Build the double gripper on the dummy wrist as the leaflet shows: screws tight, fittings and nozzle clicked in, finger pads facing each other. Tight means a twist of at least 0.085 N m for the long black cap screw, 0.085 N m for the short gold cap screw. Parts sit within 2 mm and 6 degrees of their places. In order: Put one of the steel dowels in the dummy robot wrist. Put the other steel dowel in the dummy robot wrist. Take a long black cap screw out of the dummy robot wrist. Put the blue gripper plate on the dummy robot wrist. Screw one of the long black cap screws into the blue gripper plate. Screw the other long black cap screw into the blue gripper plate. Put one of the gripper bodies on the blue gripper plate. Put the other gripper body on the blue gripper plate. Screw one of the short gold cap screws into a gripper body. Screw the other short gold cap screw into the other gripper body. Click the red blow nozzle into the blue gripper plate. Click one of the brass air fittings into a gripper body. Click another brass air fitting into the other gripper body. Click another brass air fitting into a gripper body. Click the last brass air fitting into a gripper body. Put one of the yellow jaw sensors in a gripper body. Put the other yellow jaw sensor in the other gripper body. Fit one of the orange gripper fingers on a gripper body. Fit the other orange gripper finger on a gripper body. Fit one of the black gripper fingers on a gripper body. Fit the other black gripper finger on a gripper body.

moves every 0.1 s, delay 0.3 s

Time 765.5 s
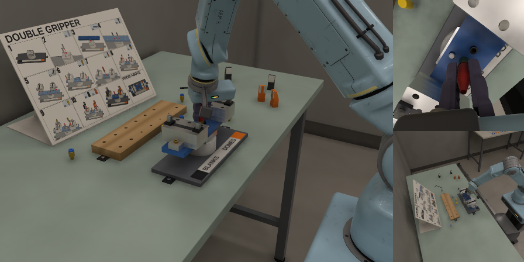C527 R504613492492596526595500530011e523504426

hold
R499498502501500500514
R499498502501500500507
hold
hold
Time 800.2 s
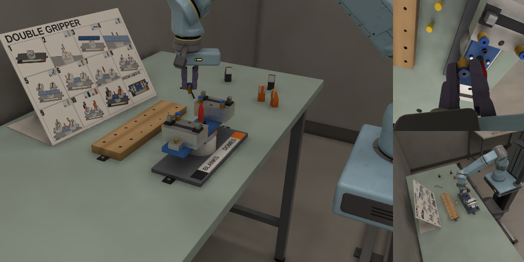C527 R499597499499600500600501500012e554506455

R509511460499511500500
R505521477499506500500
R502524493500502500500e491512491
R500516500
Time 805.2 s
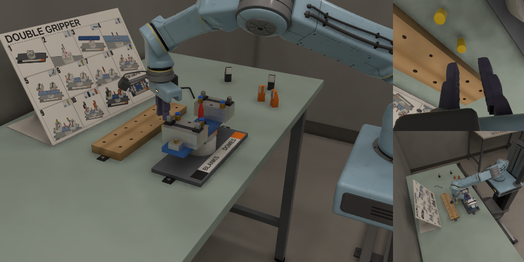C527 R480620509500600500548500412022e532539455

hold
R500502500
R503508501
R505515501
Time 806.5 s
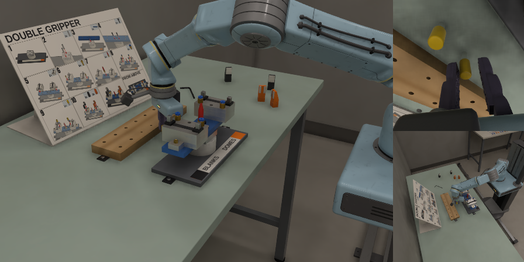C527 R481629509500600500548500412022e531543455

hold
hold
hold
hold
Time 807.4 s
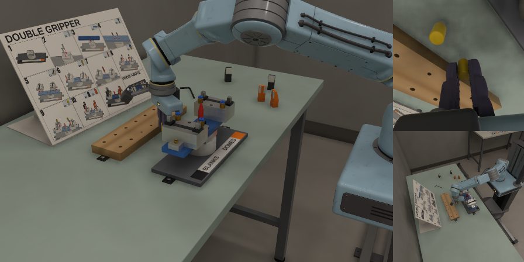C527 R481623509500600500548500412011e532539455

R531450496500506499500e525462485
R544462495500508499500e528464481
R552474495500510499500e530465480
R553488495500510500500e526472482
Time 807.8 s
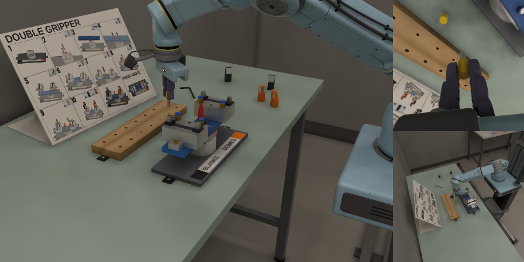C527 R486603509499600500545500411011e538527453

R546502495500509499500
R527517497500505499500
R509524499
R501518501
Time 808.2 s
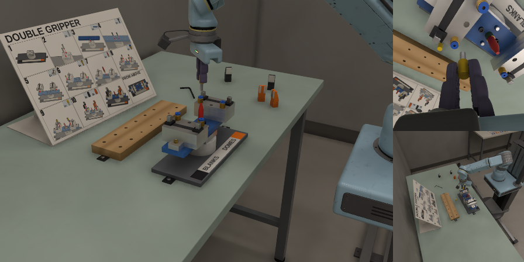C527 R510594506499600500531500405011e552511444

hold
hold
hold
hold
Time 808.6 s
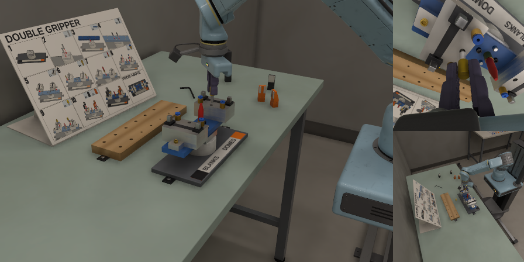C527 R512601506500600500530500404011e550513444

hold
R499502500
R498503500
R499503500500501500500
R500502500
R500505500
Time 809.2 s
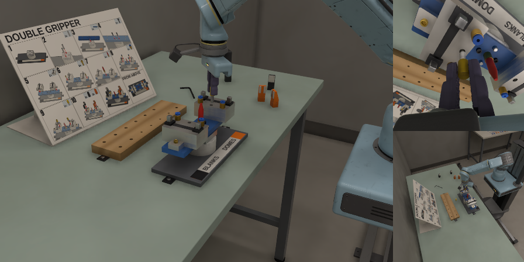C527 R512601506500600500530500404011e550514444

R500507500
R500505500
hold
hold
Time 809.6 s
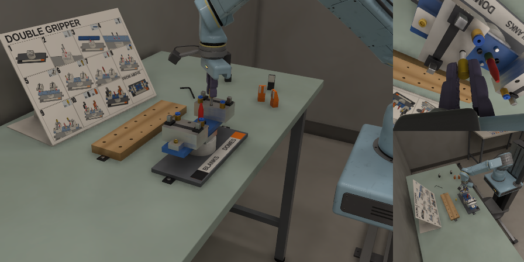C527 R512603506500600500529500404011e549515444

R500504500
R500508500
R500510500
R500509500
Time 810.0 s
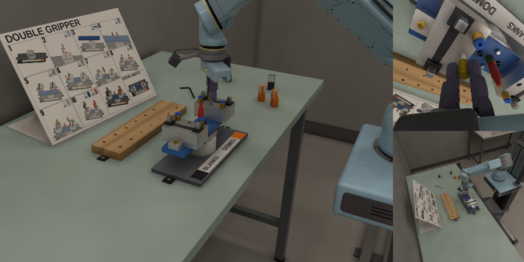C527 R512604506500600500529500404011e548516444

R501506500
hold
hold
R500503500500500499514
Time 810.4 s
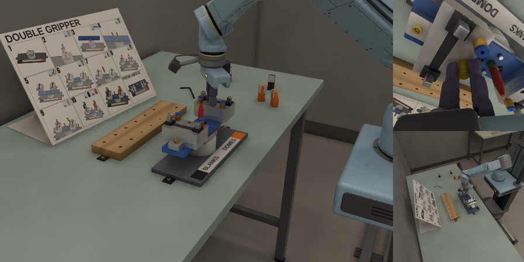C527 R512608506500600500529500404011e547517444

R500503500500500499507
R500502500
hold
hold
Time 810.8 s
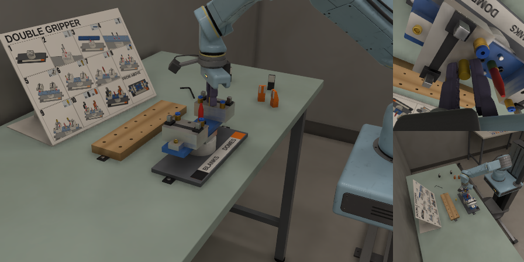C527 R512608506500600500529499404024e547518444

hold
hold
hold
hold
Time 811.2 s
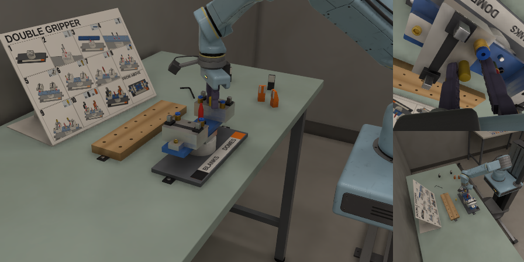C527 R512608506500600500529500404024e547518444

hold
hold
hold
R500498501
R500495501
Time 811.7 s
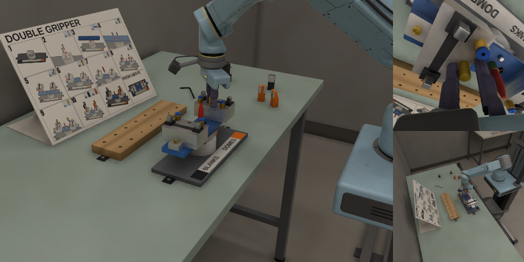C527 R512608506500600500529500404018e547518444

R500487501
R498480501
R492475505500505500500
R484478509500512500504
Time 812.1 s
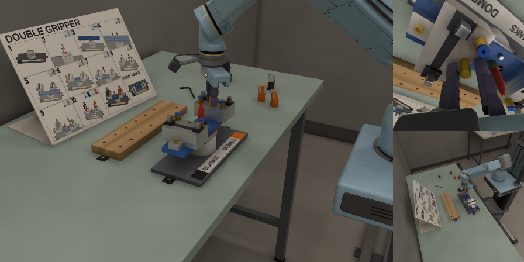C527 R512605506500600500529500404018e548516444

R475493515500518500500
R468510518500523500500
R465521520500524500500
R467525519500524500500
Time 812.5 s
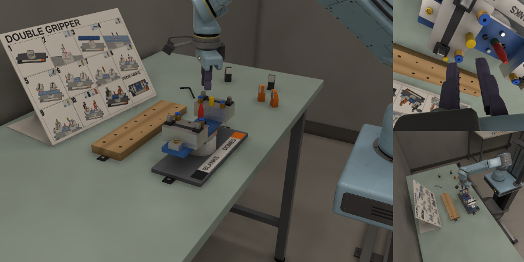C527 R505597510500600500513500401022e546517446

R473535516500520500500
R480543511500514501500
R490538506500507501500e486533504
R497529502501503501500
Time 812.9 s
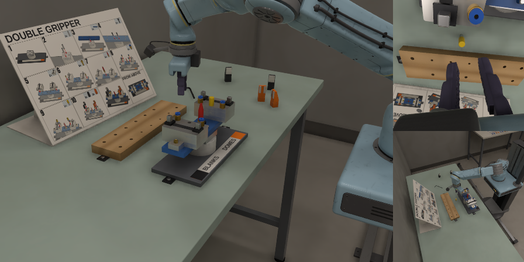C527 R491609518501600500478500402022e534535453

R499516500
R500505500500500500500
hold
hold
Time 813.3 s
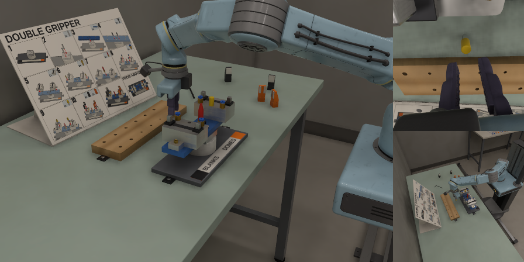C527 R488621520500600500471500404022e530545454

hold
hold
R502508498
R505516496
R504519496
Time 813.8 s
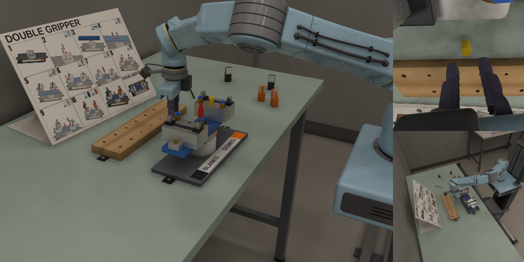C527 R489621520500600500471500404022e530545454

R501518498
R500511499
R500503500
hold
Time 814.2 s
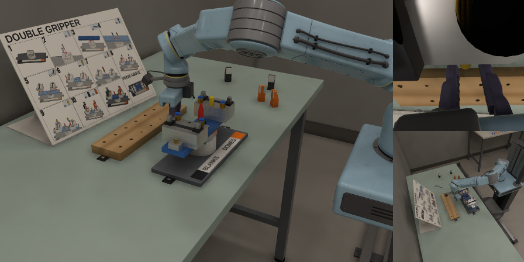C527 R490628518500600500471500404022e529549453

R500500500500500500477
hold
hold
hold
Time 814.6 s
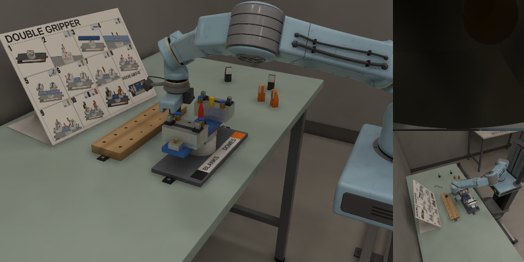C527 R490629518500600500471500404022e529550453

hold
hold
hold
hold
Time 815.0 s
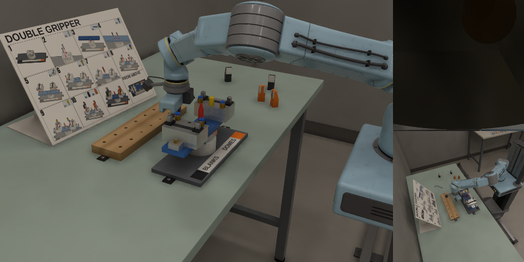C527 R490629518500600500471500404011e529550453

R500488500
R500475498
R503463488500497500500
R506458476500494500500
R508460462500491500500
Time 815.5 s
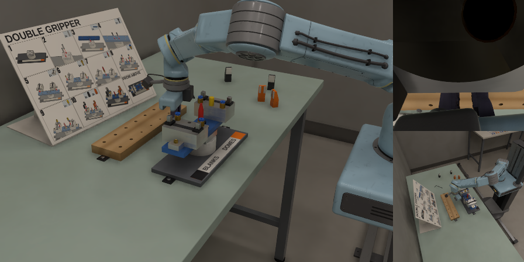C527 R490626518500600500471500404011e529548453

R510467454500489500500
R511472450500487499500
R512474450500487499500e529476464
R511477455500489500500
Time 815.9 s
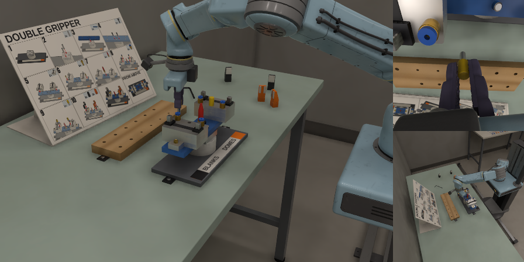C527 R493607503499600500484500401011e539531440

R509483461500491500500
R506498476500494499500
R502511488
R501512496
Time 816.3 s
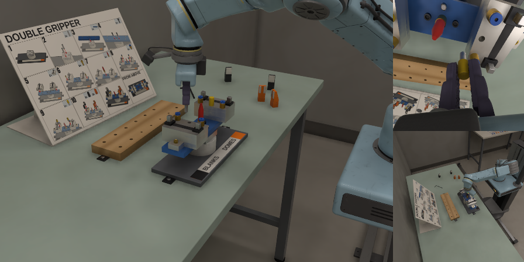C527 R498598484499600500501500400011e551522427

hold
hold
R499500500500499500500
hold
